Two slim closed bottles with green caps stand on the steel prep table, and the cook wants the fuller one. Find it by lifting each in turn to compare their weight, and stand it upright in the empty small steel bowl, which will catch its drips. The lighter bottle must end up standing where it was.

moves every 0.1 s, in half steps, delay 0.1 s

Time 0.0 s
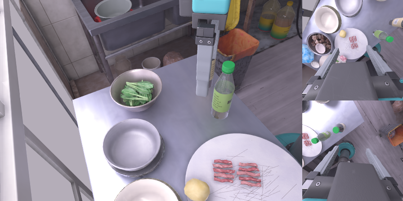C549 R547565418500600500533500594080e609518442 L514567316500600499532501595080e572521286

hold
L506506508502498502500
L517516519502496504500
L530526530502492508500
L538534540505488512500
L547542550505488514500
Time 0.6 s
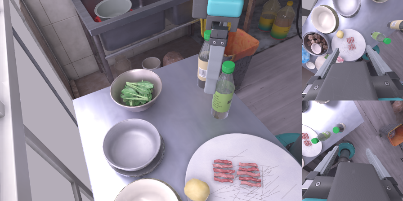C549 R547565418500600500533500594080e609518442 L519571322495600501528501596080e574522282

L553546555505488516500e510518471
L555548557505486516500e505518480
L555550557505486516500e502508492
L555550557503486516500
L555548557503486516500
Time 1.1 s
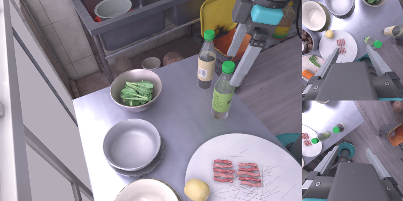C549 R547565418500600500533500594080e609518442 L533584337478598503516500599080e577525276

L553550557503486516500
L553552555503486516500
L551552553501486518500
L549554553501486518500
L545554550501488516500e469484596
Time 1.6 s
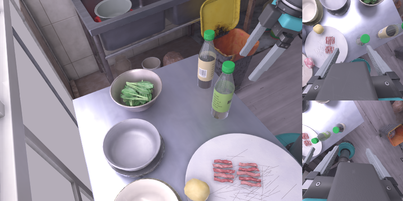C549 R547565418500600500533500594080e609518442 L547598353461592501503501600080e571522287

L538548544501490516500
L532540534501492514500
L523532525501492510500
L515520515
L504508506
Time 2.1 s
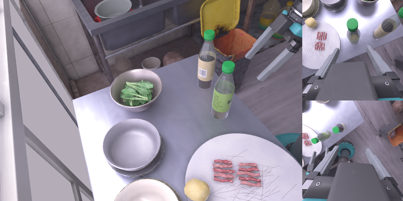C549 R547565418500600500533500594080e609518442 L556609364451587497495500600080e564521312

hold
L500500500
hold
L490510501
L472526500
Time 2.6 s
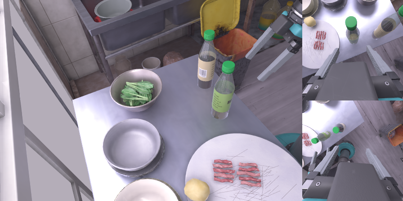C549 R547565418500600500533500594080e609518442 L556610364451587497495500600080e563521314

L454546498
L440558499e477554487
L440560499e475572477
L448552499e479572475
L460538498
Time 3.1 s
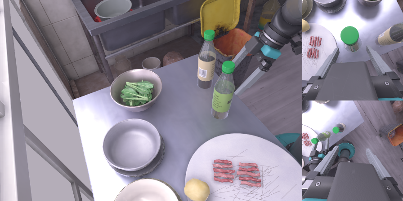C549 R547565418500600500533500594080e609518442 L543624364451587497494501600080e558534311

L472526500
L486514501
L496506500
hold
L500500500502500500460
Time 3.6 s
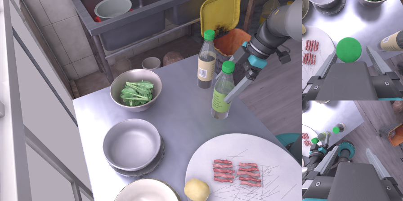C549 R547565418500600500533500594080e609518442 L537629363451587497494500600080e557541309

L500500500500500500460
L500500500500500500460
L500500500500500500460
L500500500500500500460
L500500500500500500490
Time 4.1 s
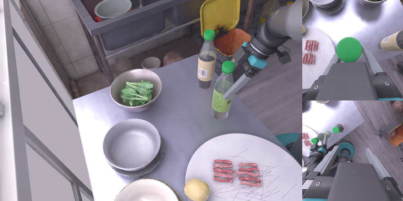C549 R547565418500600500533500594080e609518442 L537629363451587497494500600057e557541309

L500498500500500500490
L500490500500500500490
L500474502
L500462502
L502460500
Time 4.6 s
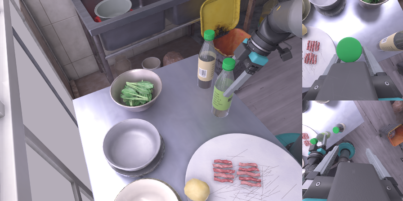C549 R547565418500600500533500594080e609518442 L537626363451587497495500600057e557539309

L500466500
L500476500
L500488500
hold
hold
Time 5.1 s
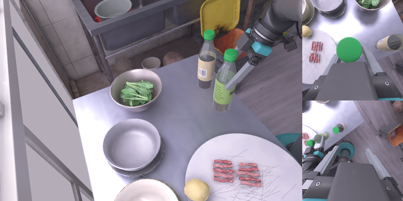C549 R547565418500600500533500594080e609518442 L538619363451587497494500600057e559535306

hold
hold
hold
hold
hold
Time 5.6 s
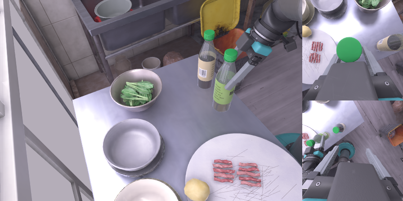C549 R547565418500600500533500594080e609518442 L537619363451587497494500600057e559535306

L500518500e496506506
L500536500e493516512
L500542500e493522512
L500536500
L502524500
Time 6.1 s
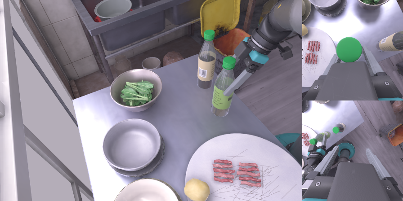C549 R547565418500600500533500594080e609518442 L537626363451587497494500600057e557538308

L500512500500500500523e496518496
L500504500
hold
hold
hold
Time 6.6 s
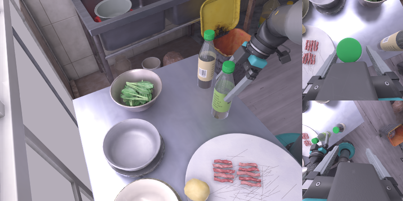C549 R547565418500600500533500594080e609518442 L537629364451587497494500600080e557542309

hold
L502498500
L516484501
L530466500
L544450502
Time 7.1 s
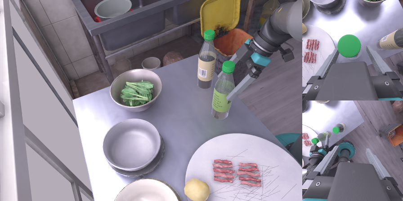C549 R547565418500600500533500594080e609518442 L540626364451587497494500600080e557541309

L554438503500502500500
L557438513500510502500
L551446525500516504500e511458523
L534466540498524506500e508466534
L519484553500530508500
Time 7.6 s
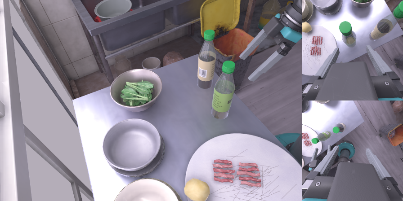C549 R547565418500600500533500594080e609518442 L553612367449586501501499600080e559531311

L508498566503530510500
L500504574503530514500
L488506577503526516500
L480506571505520516500
L475506551507516512500e499508524
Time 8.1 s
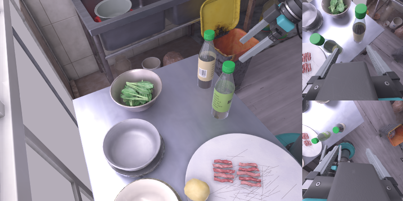C549 R547565418500600500533500594080e609518442 L553610387441578518530501595080e559531324

L474504531504514508500
L485500515
hold
L500500500
hold
L496502500
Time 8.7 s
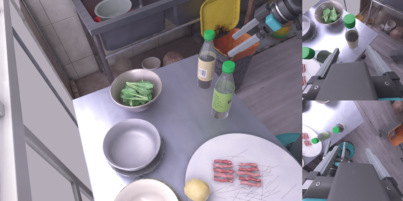C549 R547565418500600500533500594080e609518442 L549611393439575525537500593080e559533327

L482514507
L465530514
L449542523
L439550525e493536512
L441546523e495532512
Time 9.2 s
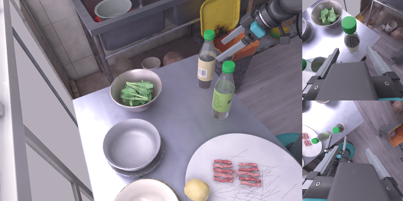C549 R547565418500600500533500594080e609518442 L542617396439575524537500593080e558538328

L453538521e497526512
L467526516502502502500
L478518509
L488508505
L496502502
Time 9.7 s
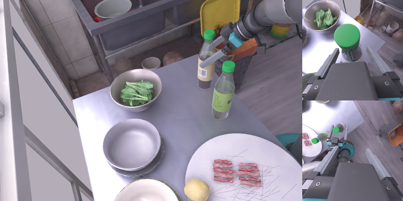C549 R547565418500600500533500594080e609518442 L530627401438575525538500593080e557545331

hold
L502500500500500500460
L500500500500500500460
L500500500500500500460
L500500500500500500460
L500500500500500500460
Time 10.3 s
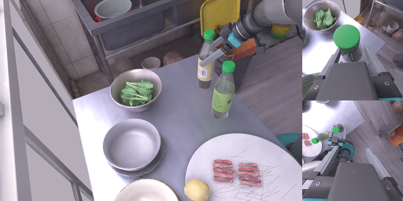C549 R547565418500600500533500594080e609518442 L529627401438574525538500593062e557545331

L500500500500500498490
L500498500500500498490
L502484500500500500490
L502468500
L498458500
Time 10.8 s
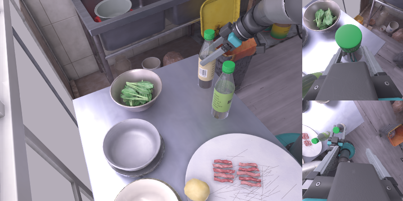C549 R547565418500600500533500594080e609518442 L530626401439575525538500593057e557544330

L500458500
L500468500e506474498
L500480500
hold
hold
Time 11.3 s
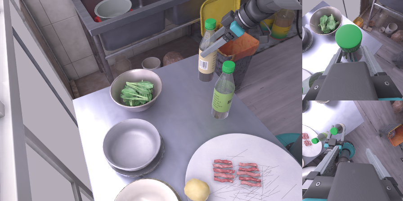C549 R547565418500600500533500594080e609518442 L530617401439575525538500593057e558538329

L500498500
hold
hold
hold
hold
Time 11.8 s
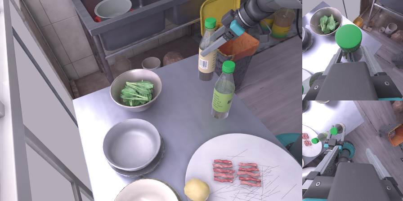C549 R547565418500600500533500594080e609518442 L530617401439575525538500593057e558538329

hold
hold
L489490487500498500500
L474480471500494500500
L457472454500492500500
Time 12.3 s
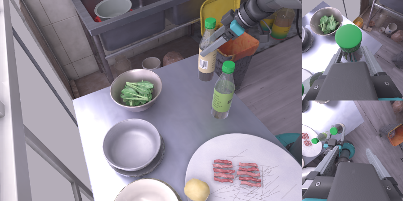C549 R547565418500600500533500594080e609518442 L529616400438575525537500593057e558538328

L449470445500492500500
L440468435500490502500e505480440
L434470429500490502500e507482440
L432472430500490500500
L430476430502490500500e505512436
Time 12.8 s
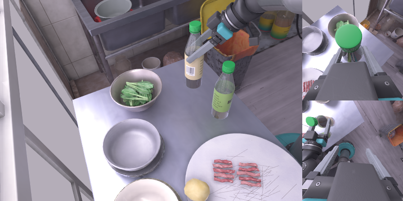C549 R547565418500600500533500594080e609518442 L514609384436575519529500596057e558534313

L428478428500490502500e505518440
L430484426500490500500e507510452
L430484428500490500500e510504457
L430488428500490502500e506516464
L428492428500490502500e504526466
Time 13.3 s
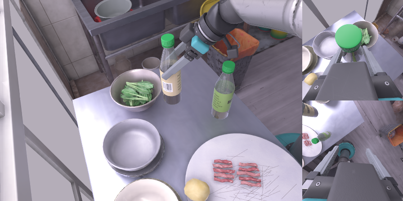C549 R547565418500600500533500594080e609518442 L497604365435575514521500598057e560536298

L430494428500492500500e503524474
L430494426500492500500e503514482
L430496430500492502500e500510494
L436498435500492502500e496514500
L445498445500494502500e496512502
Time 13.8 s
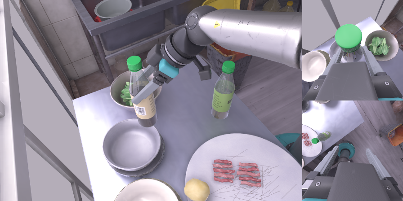C549 R547565418500600500533500594080e609518442 L475603342434575508512500599057e561541292

L460498458500494502500
L472498471
L485498487
hold
hold
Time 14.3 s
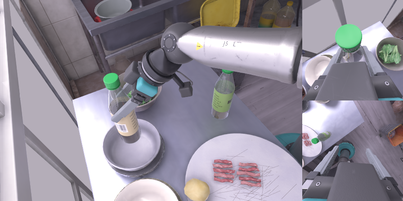C549 R547565418500600500533500594080e609518442 L465603332434575505508500600057e560544293

hold
L502498500
hold
L500506500
L500520500
